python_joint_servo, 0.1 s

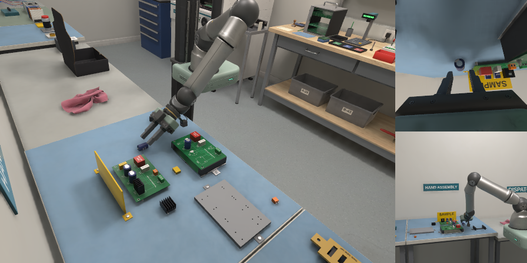R joints 16 57 -40 120 30 -26 29, 317 -502 893, 1 -82 -58, 100 0 1, 37. Torso joints 580. Base. Camera 989 -850 1485, -60 54 -59, 62 78 7
arm.servo_j([0.271, 0.986, -0.693, 2.095, 0.523, -0.446, 0.504])
arm.gripper.move(0.037)
torso.move(0.580)
base.move(0.000, 0.000, 0.000)

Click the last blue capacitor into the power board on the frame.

arm.servo_j([0.274, 0.990, -0.687, 2.093, 0.543, -0.452, 0.479])
